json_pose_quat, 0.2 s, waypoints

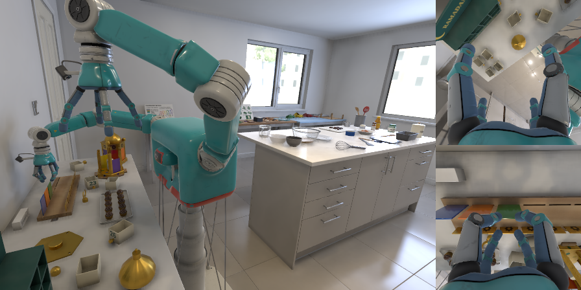R 564 -385 118, -1 0 -100, -78 -62 1, 34, tips 0 -24 123, 24 0 123, 0 24 124, -24 0 124. L 378 317 483, 0 0 -100, 0 -100 0, 126, tips 0 73 123, 73 0 123, 0 -73 123, -73 0 123. Base. Camera 433 845 577, -54 -80 -27, -83 55 4
{"right": {"position": [0.564, -0.385, 0.118], "rotation": [0.003, 0.900, -0.436, -0.005], "gripper": 0.034, "thumb": [0.000, -0.024, 0.123], "index": [0.024, 0.000, 0.123], "middle": [0.000, 0.024, 0.124], "ring": [-0.024, 0.000, 0.124]}, "left": {"position": [0.378, 0.317, 0.483], "rotation": [0.000, -1.000, 0.000, 0.000], "gripper": 0.126, "thumb": [0.000, 0.073, 0.123], "index": [0.073, 0.000, 0.123], "middle": [0.000, -0.073, 0.123], "ring": [-0.073, 0.000, 0.123]}, "base": [0.000, 0.000, 0.000]}

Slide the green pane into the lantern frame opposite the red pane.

{"right": {"position": [0.564, -0.385, 0.103], "rotation": [0.003, 0.900, -0.437, -0.006], "gripper": 0.023, "thumb": [0.000, -0.018, 0.123], "index": [0.019, 0.000, 0.123], "middle": [0.000, 0.019, 0.124], "ring": [-0.019, 0.000, 0.123]}, "left": {"position": [0.378, 0.317, 0.484]}}
